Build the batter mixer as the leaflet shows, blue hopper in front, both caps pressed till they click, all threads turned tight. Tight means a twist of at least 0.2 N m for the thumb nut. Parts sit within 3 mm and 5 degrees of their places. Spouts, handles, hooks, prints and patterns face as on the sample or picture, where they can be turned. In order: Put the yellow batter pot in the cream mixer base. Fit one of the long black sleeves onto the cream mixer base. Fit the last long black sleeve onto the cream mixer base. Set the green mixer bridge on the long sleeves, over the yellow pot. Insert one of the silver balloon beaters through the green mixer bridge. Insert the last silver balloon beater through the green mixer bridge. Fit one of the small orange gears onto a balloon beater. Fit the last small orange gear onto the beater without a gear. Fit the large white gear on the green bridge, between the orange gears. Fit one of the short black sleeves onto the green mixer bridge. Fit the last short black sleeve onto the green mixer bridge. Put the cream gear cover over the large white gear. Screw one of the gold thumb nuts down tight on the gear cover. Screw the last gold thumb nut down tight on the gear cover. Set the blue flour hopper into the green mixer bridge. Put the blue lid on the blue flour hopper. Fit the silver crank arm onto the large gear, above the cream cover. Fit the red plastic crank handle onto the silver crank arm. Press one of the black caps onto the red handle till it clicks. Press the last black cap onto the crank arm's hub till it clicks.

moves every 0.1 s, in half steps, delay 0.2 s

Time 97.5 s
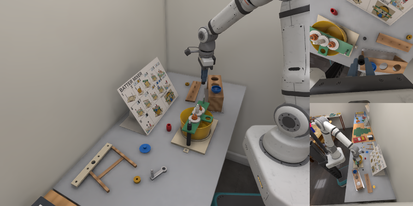C537 R557629464500600501496499600018e597516398

R498532479
R499522494
R501510498
R500502500
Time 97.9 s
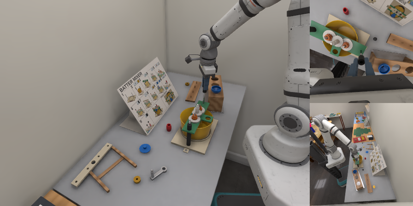C537 R556634454500600500496500600018e597516397

hold
hold
R500502500
R500506500
R500508500
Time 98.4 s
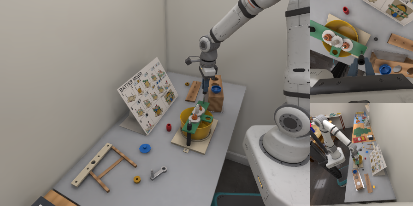C537 R556635454500600500496500600018e597516397

R500508500
R500510500
R500510500503500499500
R500510500504500501500
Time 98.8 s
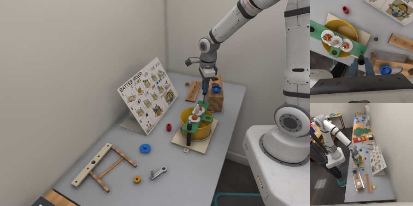C537 R556637454500600500496500600018e596516398

R501510498504500501500
R501512498504500501500
R499512497
R499510497
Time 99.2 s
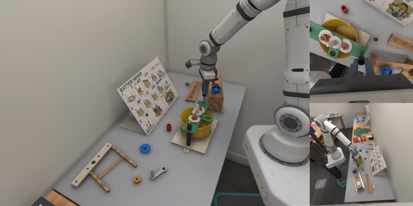C537 R556640454500600504496496600018e595516398

R499512497500500500500
R499512497
R499508497
hold
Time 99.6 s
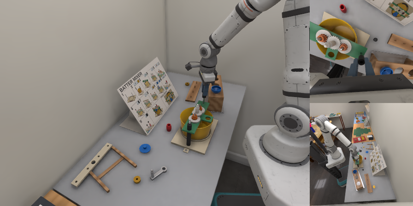C537 R556642454500600505496495600018e594517399

hold
R501508498496500499500
R500516500491500499500
R500528500
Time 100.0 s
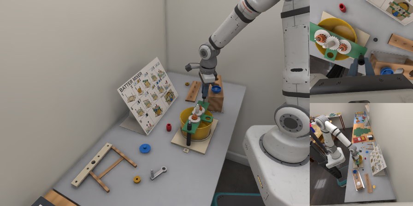C537 R556643454500600504495496600018e594517400

R500534500
R500530500
R500524500
R500514500
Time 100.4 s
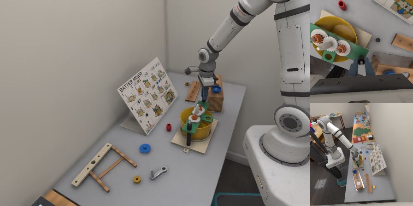C537 R556649454500600501495499600018e591520405

R500506500499500502513
R500500500
R500498500
hold
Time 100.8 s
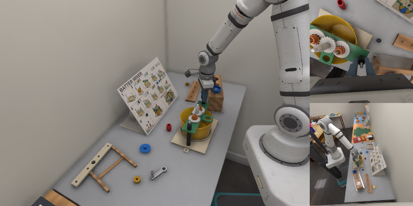C537 R556651454500600501495499600030e590520407

hold
hold
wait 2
R494474498500498500500
R479450495500494500500
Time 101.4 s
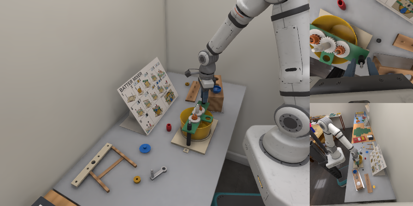C537 R556650454500600500495500600031e590520406

R441448486500490500500
R403462479500484500500
R380478473500480500500
R378490469500478500500
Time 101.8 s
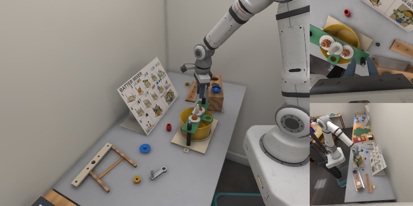C537 R544641452500600501488499599031e589519401

R379500465500478500500
R378508462499476502500
R378512459499474502500
R381514457499472502500
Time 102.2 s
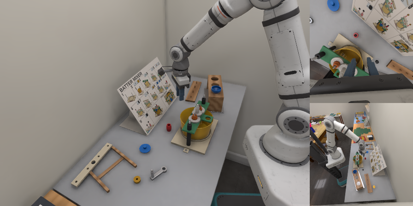C537 R515640443500600501469499595031e576523401

R382516452499472502500
R383520451500472500500
R386522448500472500500
R387524446499472502516
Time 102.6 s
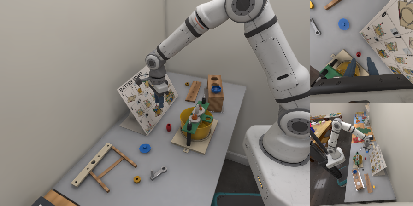C537 R493643435500600501453500588031e560531400

R389526443499472502500
R391528439499472502500
R392530438499472502500
R395532437499474502500
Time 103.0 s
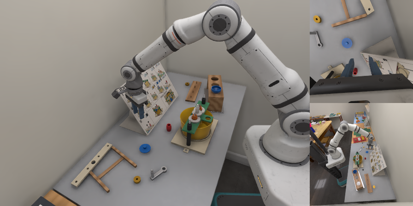C537 R466649421500600500433500575047e544543396

R397536434502474501500
R400540431502474501500
R404542428499476502500
R407548431499478502500
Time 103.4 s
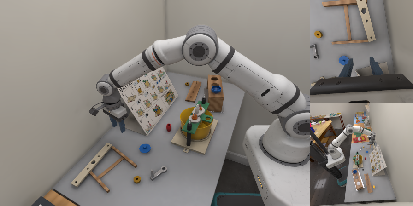C537 R447656408500600501422500562047e530560390

R413556432499480502500
R422564437499482502500
R448564456499486502500
R472556478501492503500
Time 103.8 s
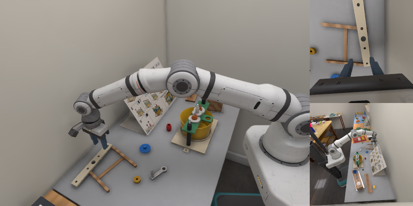C537 R428667393500600500413500550047e518586383

R488532492
hold
R499500502500500500500
R501498503
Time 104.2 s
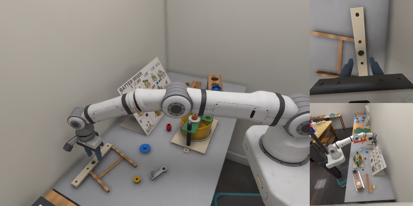C537 R424675390499600500411499546047e515597381

hold
hold
hold
R502514501
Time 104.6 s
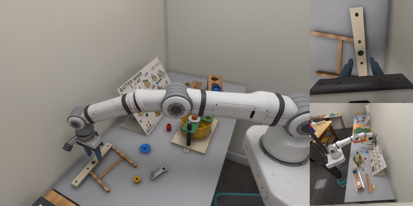C537 R424675390500600500411500546047e515597382

R502526501
R500530500
R500522500500500500460
R500514500500500500460
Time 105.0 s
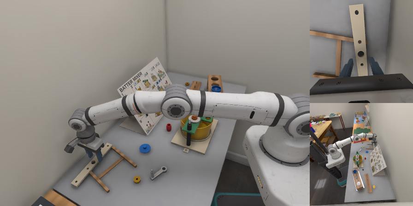C537 R424679391500600500411500546047e515600382

R500506500500500500460
R500502500500500500464
hold
hold
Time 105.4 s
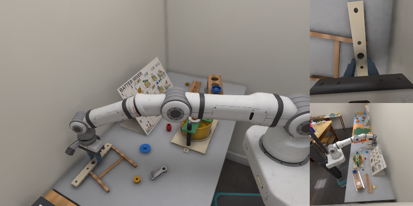C537 R424681391500600500411500546031e515602382

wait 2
R504472501
R514444505
R536424515
R562422523
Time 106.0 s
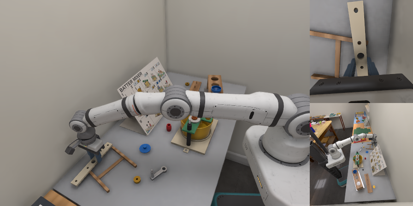C537 R426674391500600500411500546031e515595382

R583424531
R597428536
R606436540
R609442539
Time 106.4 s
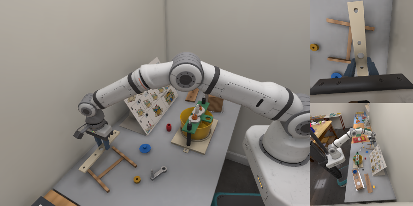C537 R444659398499600500411499546031e526565385

R611446540499502497500
R612448541
R614452542
R614454542
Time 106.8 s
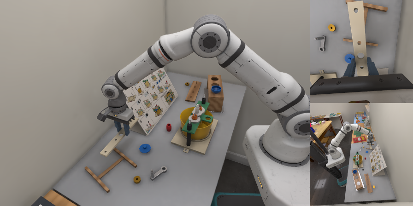C537 R468648407500600500412500547031e543543388

R614458542
R616460544
R616462544
R617464545
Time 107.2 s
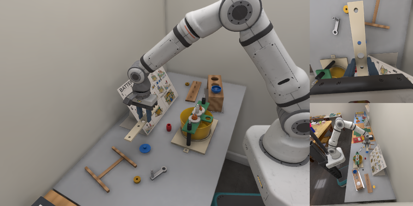C537 R493639416500600500412500547031e561528390

R617468545
R617472545
R617478545
R619482546501502498500
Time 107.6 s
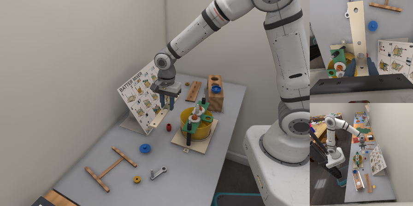C537 R515634424500600500412500547031e580519390

R617494545
R613508544
R587528533
R547544520
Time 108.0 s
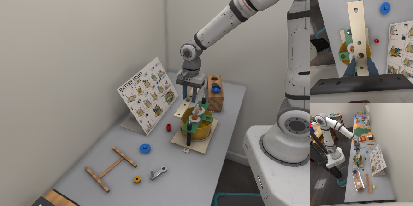C537 R540633433500600501412499548031e595514388

R518544510
R504528505
R502512501
hold
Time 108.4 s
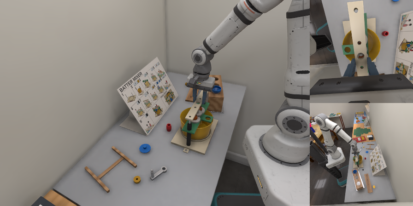C537 R546641436500600501412500548031e593515392

hold
hold
R500502500
R500506500
R499506502
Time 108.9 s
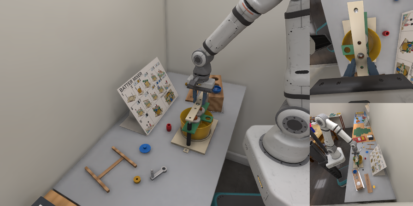C537 R546642436500600501412500548031e593516392

R499504502
R500506500499500502500
R501510498501500503500
R500510500502500504500
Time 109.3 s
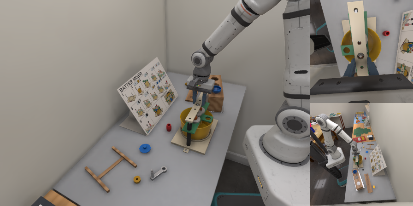C537 R546643436500600501412500548031e592516393

R500508500502500504500
R500508500503500507500
R501510498505500511500
R504508498506500512500
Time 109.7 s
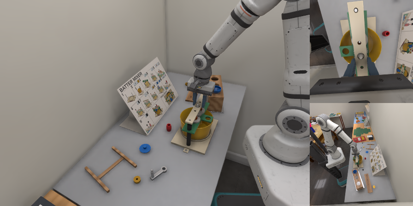C537 R546645436497600502412496548031e592516394

R503508499
R503508499
R501510498
R499508497496500495500
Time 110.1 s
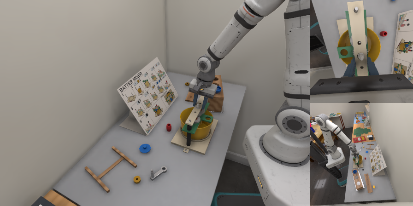C537 R546648436491599505413490548031e592516393

R501506498492500487500
R500504500490500483500
R498504499
R498502499499500497511
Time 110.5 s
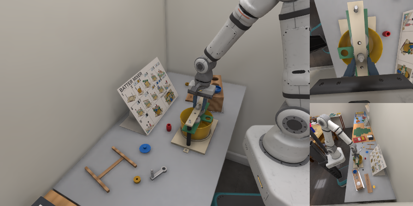C537 R546649436499600501412499548031e589517396

R501500498500500500500
R500500500
hold
hold
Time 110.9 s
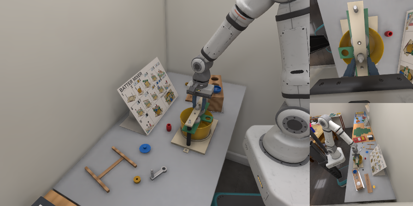C537 R546649435500600500412500548041e588518396

hold
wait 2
R498472499
R491444492
R467432467
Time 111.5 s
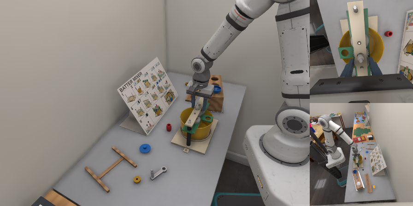C537 R546647435500600500412500548042e589517395

R440442439
R417468420
R409494413
R408514412
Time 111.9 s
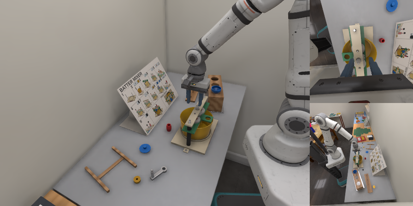C537 R534635424500600501412500548042e592515387

R408526412499502502500
R409534410
R411540411
R411546414
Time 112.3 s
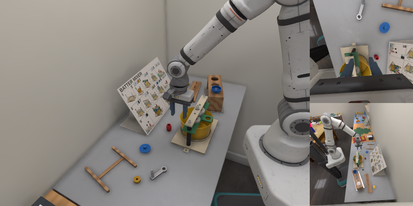C537 R515640406500600501413500549042e579518384

R411550414
R413554415499502502500
R416560418
R418564421
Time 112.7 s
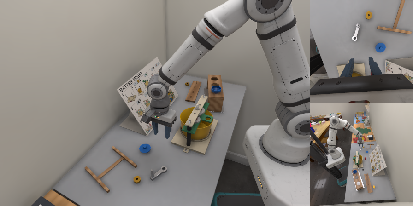C537 R496649387500600501413500549042e562526379

R420570423
R425578429
R434584437
R455578456
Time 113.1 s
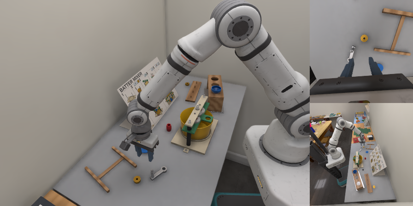C537 R479664371500600500413500549042e544539372

R477566477
R493538493
R498514499
hold
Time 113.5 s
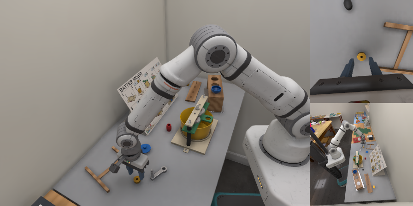C537 R473677365500600500413500549042e535550368

hold
R500514500
R500528500
R500532500
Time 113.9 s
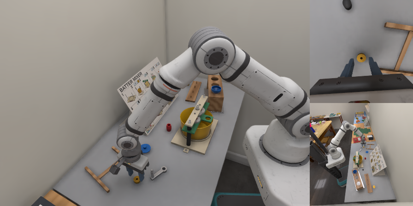C537 R473678365500600500413500549042e535550368

R502526501500500500460
R502516501500500500460
R500508500500500500460
hold
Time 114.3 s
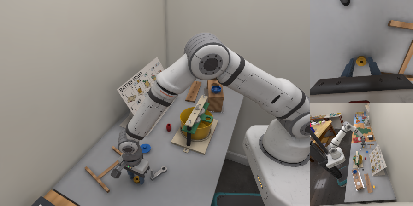C537 R473684365500600500413500549031e532554368

hold
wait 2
R502472501
R505440503500494500500
R525414520500478500500
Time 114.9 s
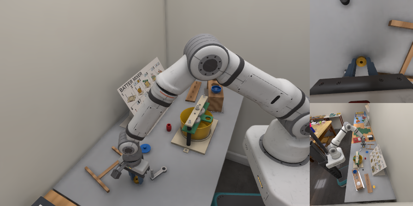C537 R473683365500600500413500549028e533553368

R550406537500460500500
R568406552500446500500
R578414559501438498500
R583424562501434498500
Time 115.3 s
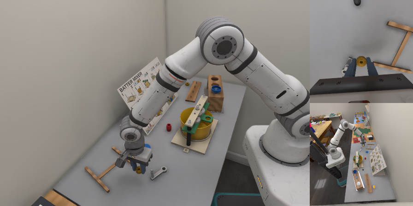C537 R480666370499600500405499530028e546538372

R587428565501430498500
R590432567501428498500
R591436568501428498500
R593440569501430498500
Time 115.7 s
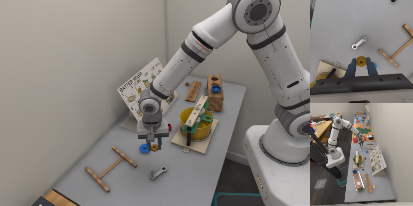C537 R500648386499600500403499475028e566524378

R595446570501432498500
R596456572500438500500
R593468569500446500500
R572496555501460498500
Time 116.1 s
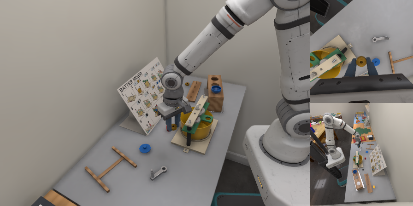C537 R520636400499600500427499432028e587515381

R544520535501474498500
R519528518501486498500
R505520506
R502510501
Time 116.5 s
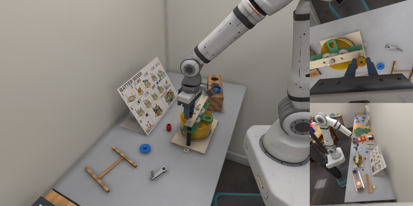C537 R531638408499600500443500418028e592514382

hold
R500500500
hold
hold
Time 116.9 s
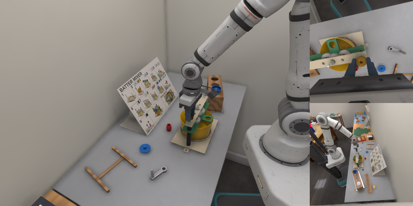C537 R531640409499600501443500418028e591515383

R500504500
R500508500
R500510500
R500510500
R500510500
